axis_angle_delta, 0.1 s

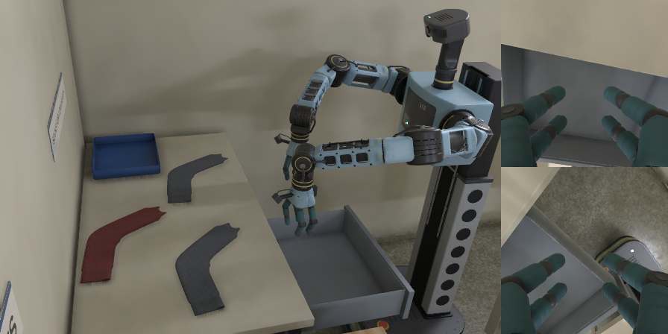R 523 2 906, 1 0 -100, -65 -76 0, 40, tips 19 -28 131, 19 28 131, -19 28 131, -19 -28 131. L 588 285 905, 0 0 -100, 28 -96 0, 40, tips 19 28 131, 19 -28 131, -19 -28 131, -19 28 131. Base. Camera 941 1389 1741, -16 -86 -49, -99 16 3

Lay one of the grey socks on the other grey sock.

right position: 0.0 -0.1 0.0; gripper: 4.0; thumb: 0.0 0.0 0.0; index: 0.0 0.0 0.0; middle: 0.0 0.0 0.0; ring: 0.0 0.0 0.0
left position: 0.0 0.0 0.0; gripper: 4.0; thumb: 0.0 0.0 0.0; index: 0.0 0.0 0.0; middle: 0.0 0.0 0.0; ring: 0.0 0.0 0.0
base: 4.0 -1.7 -2.4
